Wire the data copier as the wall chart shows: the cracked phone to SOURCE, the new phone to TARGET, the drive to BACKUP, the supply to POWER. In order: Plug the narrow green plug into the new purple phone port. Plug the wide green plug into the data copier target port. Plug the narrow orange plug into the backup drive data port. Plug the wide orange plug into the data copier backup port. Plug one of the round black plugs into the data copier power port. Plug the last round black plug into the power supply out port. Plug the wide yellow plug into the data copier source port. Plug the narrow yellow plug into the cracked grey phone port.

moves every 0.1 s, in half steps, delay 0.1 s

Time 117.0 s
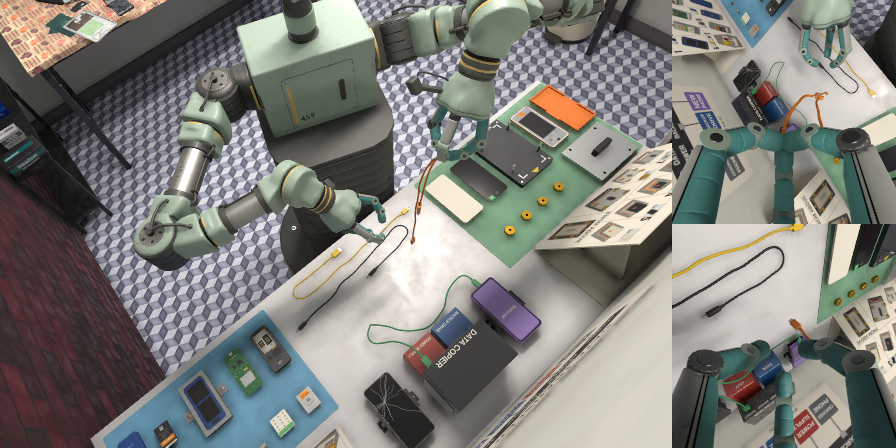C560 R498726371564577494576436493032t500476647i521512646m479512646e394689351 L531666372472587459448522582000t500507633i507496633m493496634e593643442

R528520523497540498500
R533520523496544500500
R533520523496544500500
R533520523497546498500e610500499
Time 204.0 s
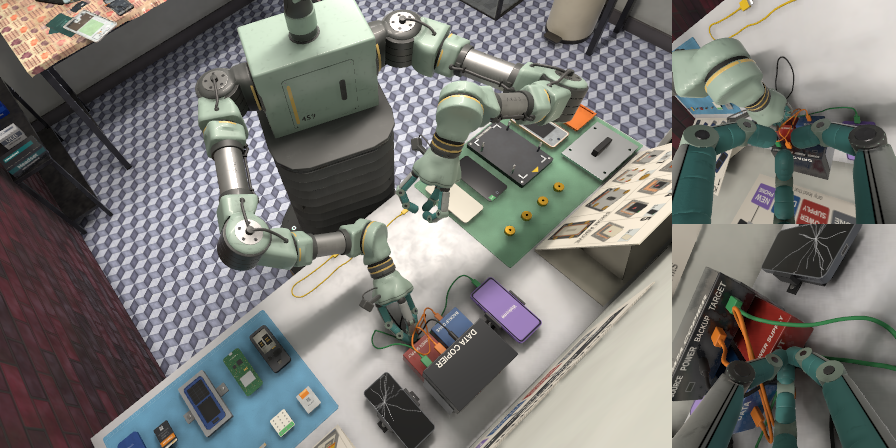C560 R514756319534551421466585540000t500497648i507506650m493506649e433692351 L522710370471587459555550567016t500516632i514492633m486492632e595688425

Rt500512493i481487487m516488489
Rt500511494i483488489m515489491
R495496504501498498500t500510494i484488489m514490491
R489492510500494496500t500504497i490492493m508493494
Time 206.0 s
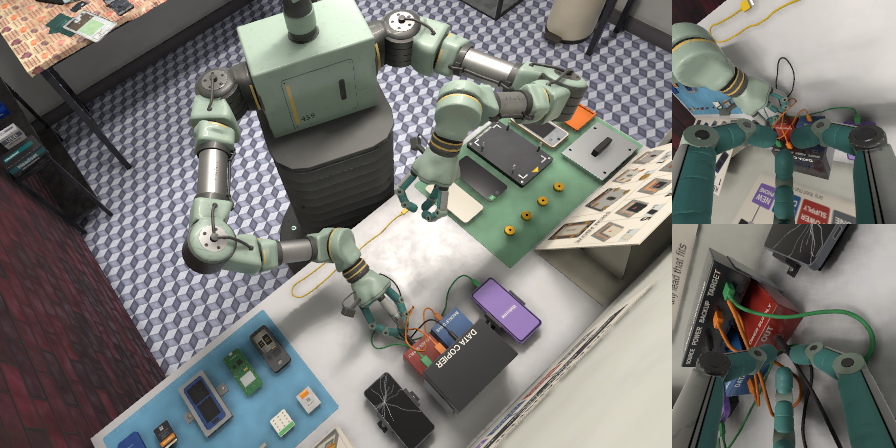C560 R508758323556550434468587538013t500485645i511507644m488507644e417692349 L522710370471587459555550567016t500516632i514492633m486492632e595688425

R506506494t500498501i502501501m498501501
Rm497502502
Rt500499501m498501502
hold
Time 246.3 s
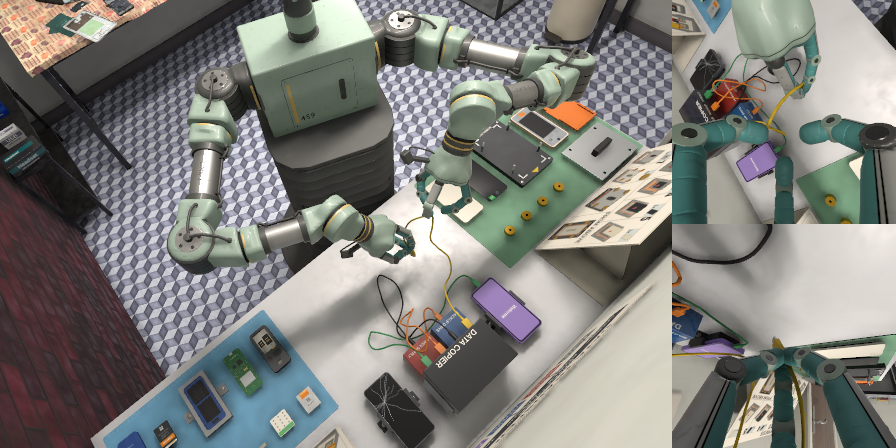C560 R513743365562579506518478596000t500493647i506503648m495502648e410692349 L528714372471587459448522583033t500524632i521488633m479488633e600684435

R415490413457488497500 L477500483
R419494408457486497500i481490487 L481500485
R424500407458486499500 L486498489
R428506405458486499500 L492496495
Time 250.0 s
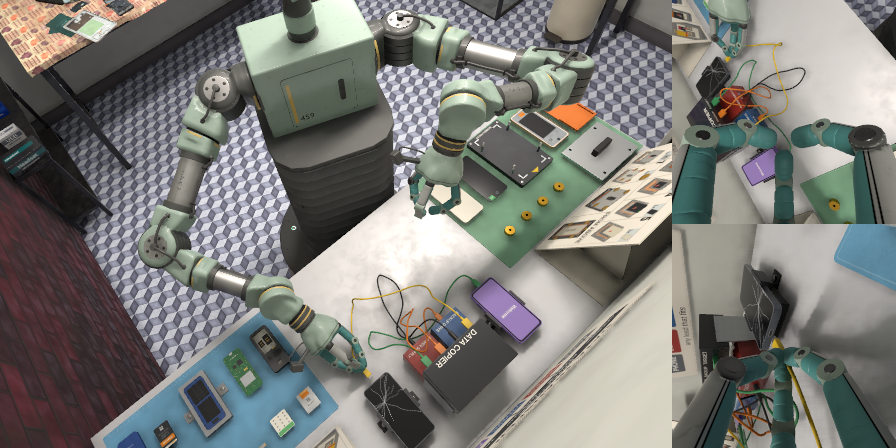C560 R484759303571548448482583552000t500493646i506503648m495502648e379717362 L523710371471587459448522583016t500516633i513492632m486492632e598681429

R503498499
R505498496498500499500
R507496493
R507498493
R506496494
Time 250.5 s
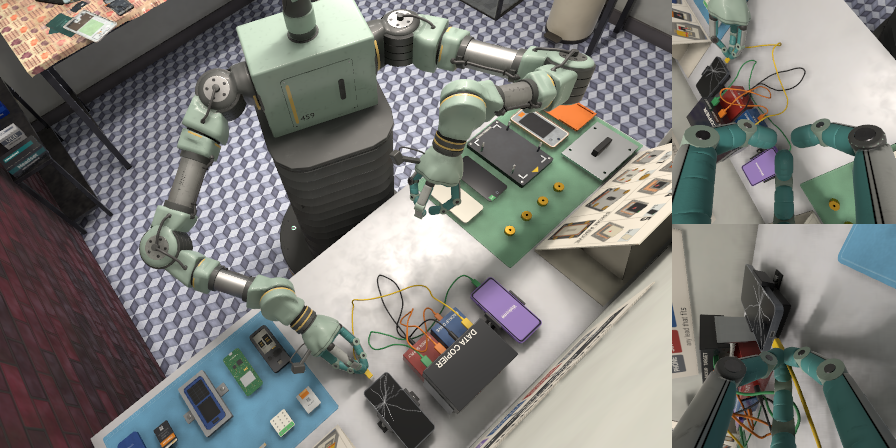C560 R485759302571547448482584552000t500493646i506503648m495502648e380717362 L523710371471587459448522583016t500516633i513492632m486492632e598681429

R506498494
R506496494
R507496493t500515491i479488484m523487483
Rt500516490i477487482m525486481
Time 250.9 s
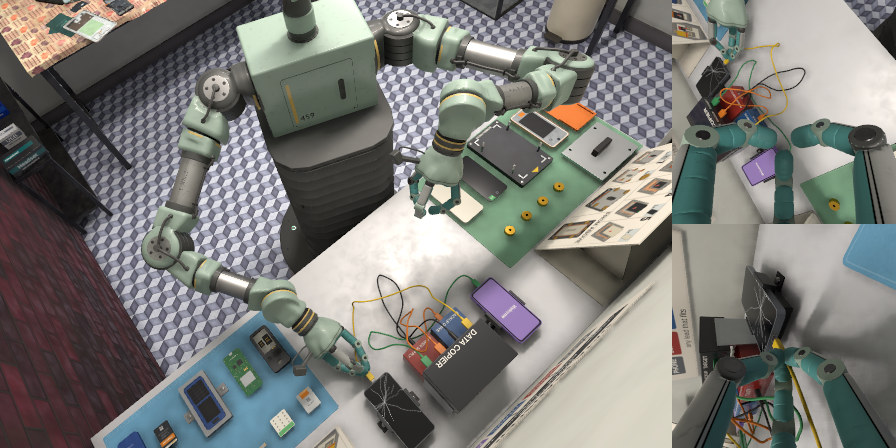C560 R486759301571547448482584552000t500494646i506503648m495502648e382717361 L523710371471587459448522583016t500516633i513492632m486492632e598681429

Rt500518490i475485480m527485479
hold
Rt500517490
hold
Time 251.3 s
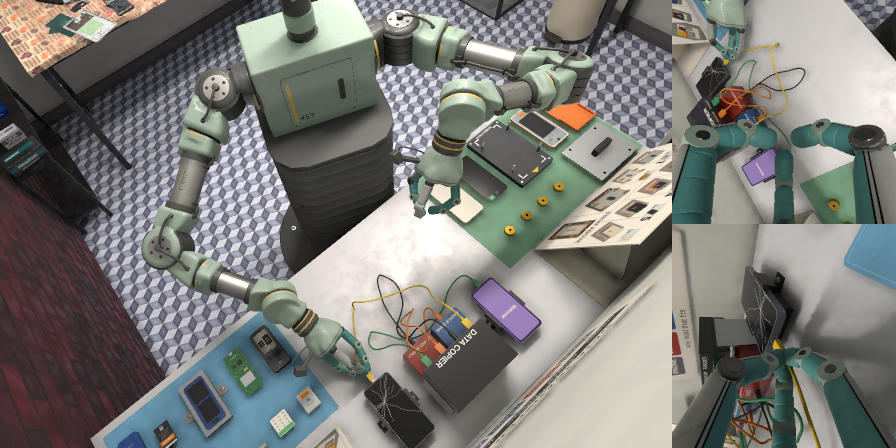C560 R486759301571547448482584552000t500495646i506504648m495503649e382717361 L523710371471587459448522583016t500516633i513492632m486492632e598681429

R505496496
R506494494
R510494492
R511492490
R512492489
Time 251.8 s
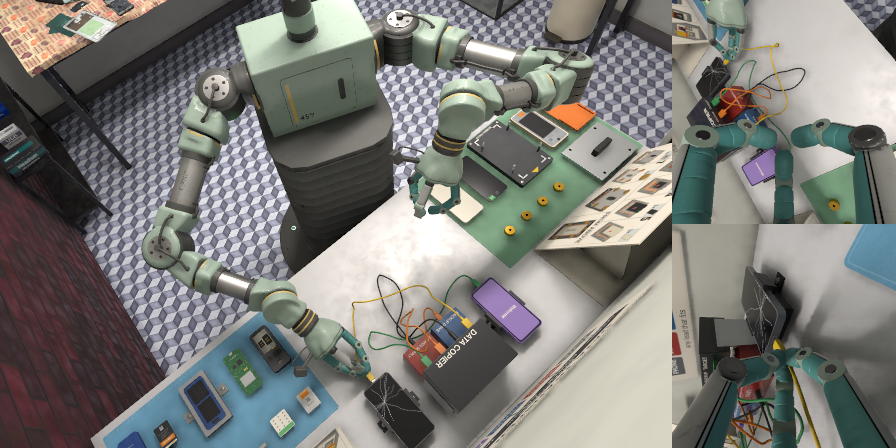C560 R486759301571547448482584552000t500495645i505505648m495504649e382716361 L523710371471587459448522583016t500516633i513492632m486492632e598681429

R513492487
R513492487m527483478
R513492487
hold
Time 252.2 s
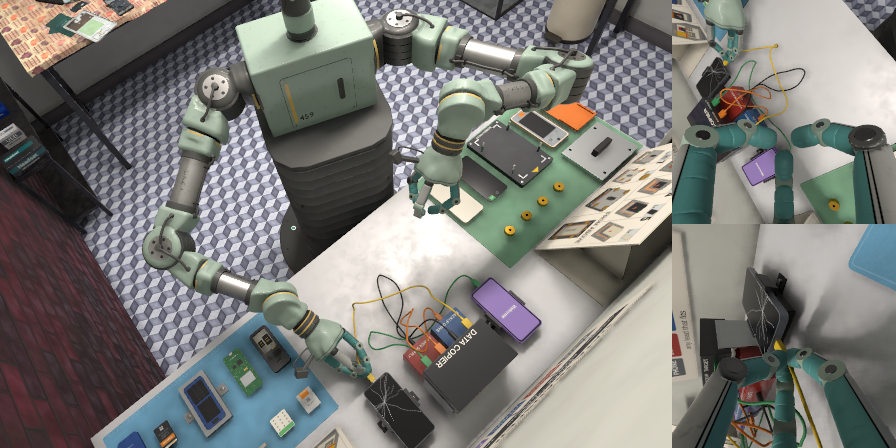C560 R487758300571547448482584552000t500496645i505505648m495504649e383716360 L523710371471587459448522583016t500516633i513492632m486492632e597681429

hold
R503498499
R498500503
R497500505t500509494i483488486m519488485
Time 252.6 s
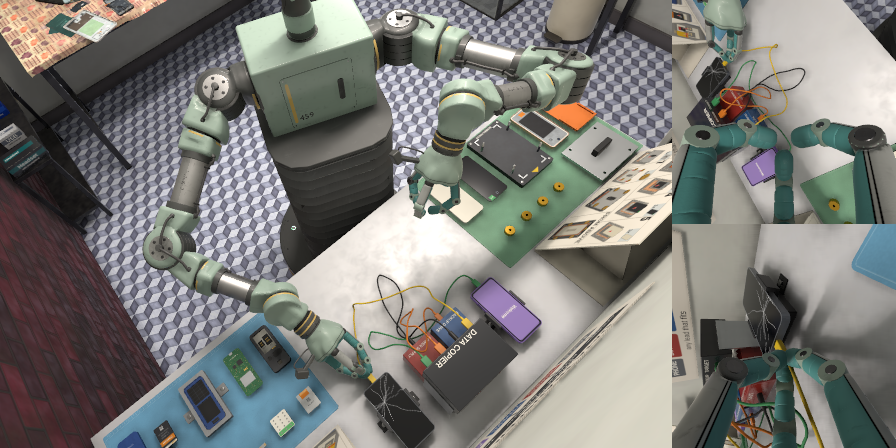C560 R487758300571548448482584552000t500496645i505505648m495504649e384716360 L523710371471587459448522583016t500516633i513492632m486492632e597681429

Rt500498499i497496495m504497494
R500498504t500490501i507502498m493503498
Rt500489501i508504499m491505498
Rt500491502i508505500m492505499
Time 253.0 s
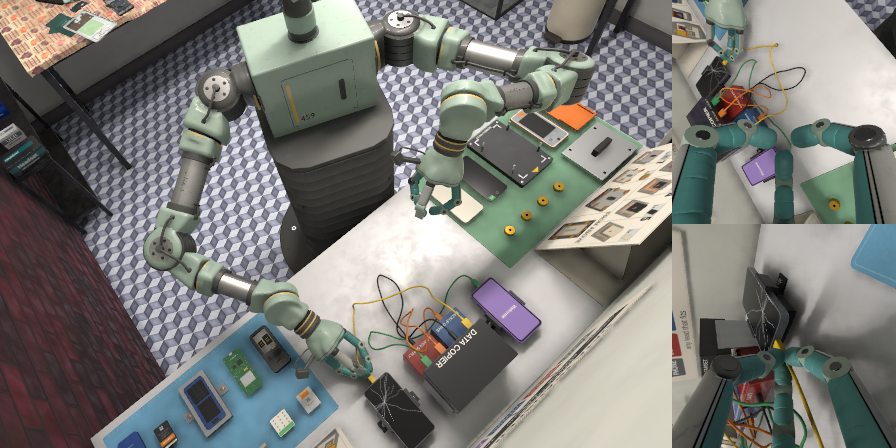C560 R487759300571547448482584551004t500490645i509505646m491504647e383716361 L524710371471587459448522583016t500516633i513492632m486492632e598681429

Rt500497501
Ri502501500m499501500
R499496502i499500500m500500501
R497488505503500502500i499499500m501500501
R495476508508500505500t500495500i503502501m496502501 L503498507t500504500i504498500m497498500
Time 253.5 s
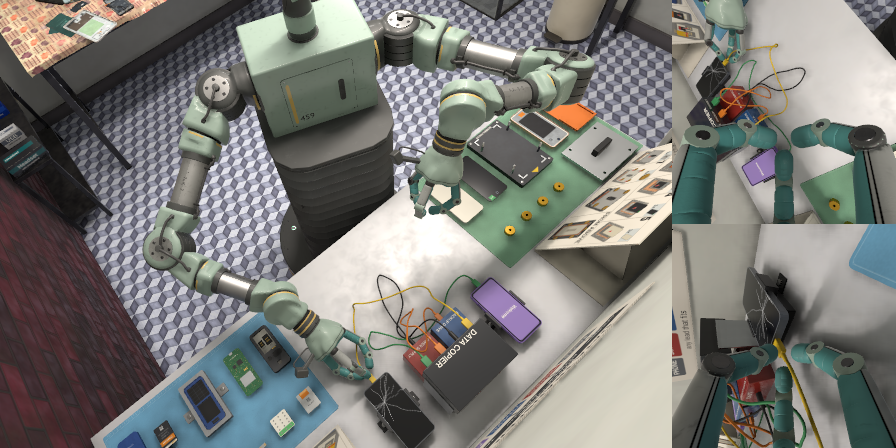C560 R487759300571547448482584551016t500484647i514508646m486508646e383717361 L523710371471587459448522583016t500516633i513492632m486492632e598680429

R490466515511500509500t500491500i507504500m493504500 L517494522t500508500i508496500m493496500
R485464519514500511500 L534488543
R482462524516500512500 L546484558
R478458527516500512500 L550484563e531504574
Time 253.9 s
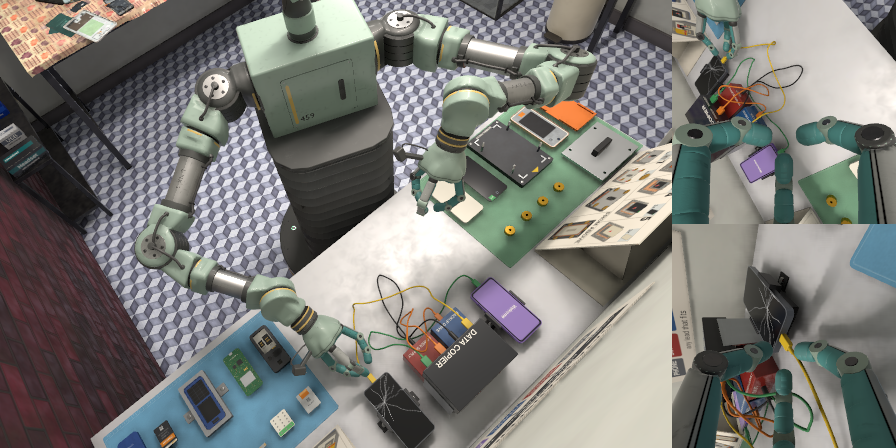C560 R485755302569553451478580556028t500477647i519511646m481511647e381709359 L526710374471587459448522583028t500522633i519489632m481489632e600680433

R470446540512500510500 L549486562
R456432550 L549488562
R443420552504500505500 L547486560
R436416545506500506500 L547484560
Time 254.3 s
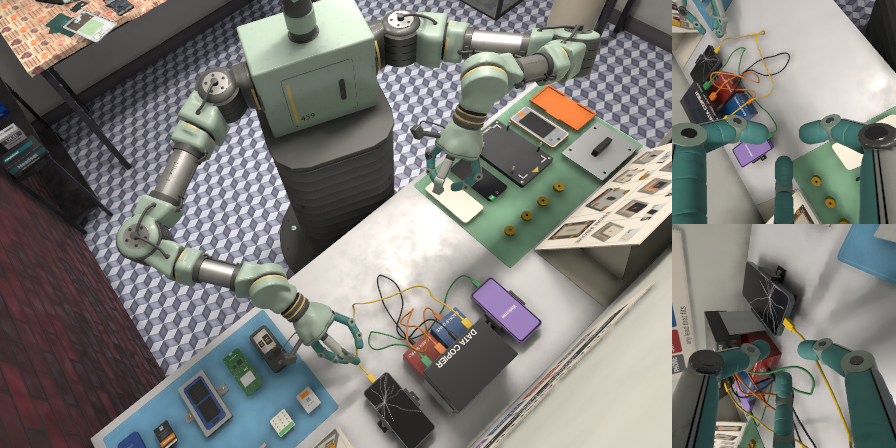C560 R480746308565561455474574562032t500476647i521512646m479512647e376698358 L535708385471586459448522583032t500524633i521488632m479488632e605680448

R430416529512500510500 L545484557
R423420513519500515500 L542488550
R419422501522500518500 L528492534
R417422497522498518500
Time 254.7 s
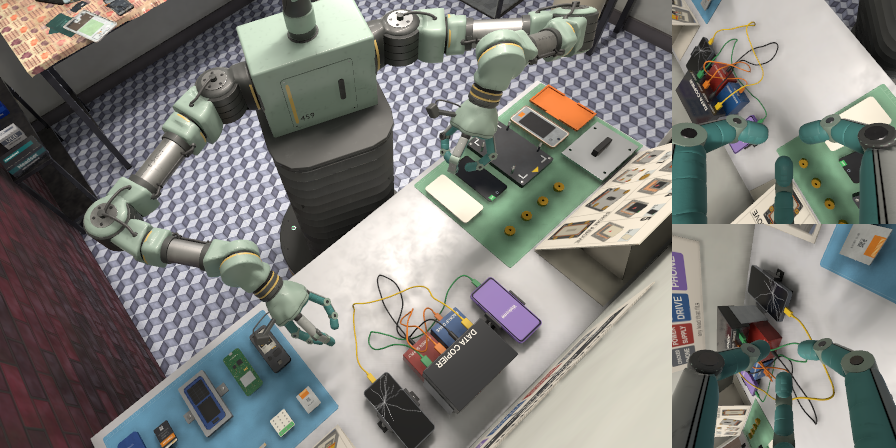C560 R468732314561567459470568567032t500476647i521512646m479512647e366685363 L543705395471586459448522583032t500524633i521488632m479488632e608680464

R417424497522498518500
R421426497523500517500
R433436498521500516500
R446446499516500512500
